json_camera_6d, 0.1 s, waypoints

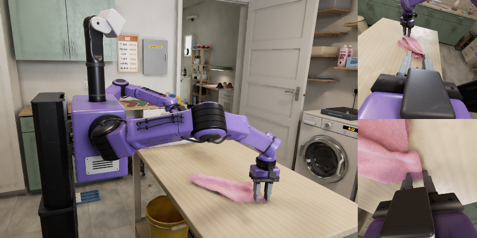R 311 292 923, -2 97 25, 100 0 10, 31. L 53 31 1167, 45 52 -73, -88 10 -47, 31. Base. Camera 1357, 2 -97 -24
{"right": {"position": [0.311, 0.292, 0.923], "rotation": [-0.094, -0.247, 0.964, 0.995, -0.001, 0.097], "gripper": 0.031}, "left": {"position": [0.053, 0.031, 1.167], "rotation": [0.170, -0.851, -0.497, -0.877, 0.099, -0.470], "gripper": 0.031}, "base": [0.000, 0.000, 0.000]}

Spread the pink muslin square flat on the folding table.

{"right": {"position": [0.311, 0.299, 0.924], "rotation": [-0.089, -0.249, 0.964, 0.996, 0.001, 0.092], "gripper": 0.030}, "left": {"position": [0.053, 0.031, 1.167], "rotation": [0.180, -0.847, -0.500, -0.876, 0.093, -0.473], "gripper": 0.031}, "base": [0.000, 0.000, 0.000]}
